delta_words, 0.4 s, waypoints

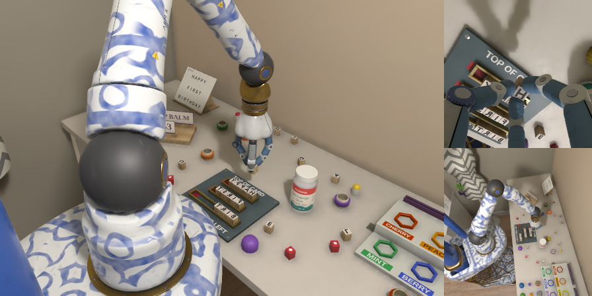R 77 552 743, 1 100 0, 81 -1 -59, 12, tips 0 -12 145, 14 6 146, -14 6 146. Base. Camera 1361, 0 56 83, 100 0 0

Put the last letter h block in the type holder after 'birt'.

R left 80 down 9 near 70 cw 9 close 12t500500499i494499497m506499498 B500500500
